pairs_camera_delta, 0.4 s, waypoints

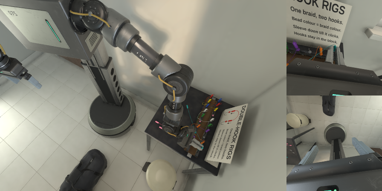R -519 -55 622, 3 49 87, -97 -21 15, 110. L 314 284 771, 81 59 3, -53 74 -41, 8. Base. Camera 1689, -3 -49 -87

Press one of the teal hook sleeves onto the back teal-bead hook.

R: position x=+0 y=+0 z=+0 | L: position x=+0 y=+5 z=+10 grip=-3 | base forward=+0 left=+0 turn_left=+0.0
